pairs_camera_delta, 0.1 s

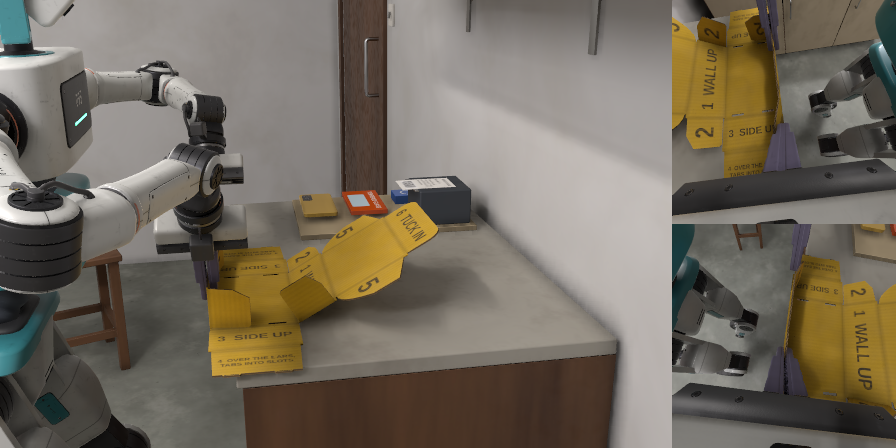R -199 103 1177, -4 67 74, 99 -6 12, 3. L -228 37 1369, 8 97 -21, -99 5 -13, 0. Base. Camera 1337, -2 -95 -31

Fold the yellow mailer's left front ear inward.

R: position x=+0 y=+1 z=+0 rotation rx=-0.1 ry=-0.4 rz=+0.1 grip=-3 | L: position x=+30 y=+4 z=-4 rotation rx=+0.2 ry=-0.1 rz=-0.2 | base forward=+0 left=+0 turn_left=+0.0
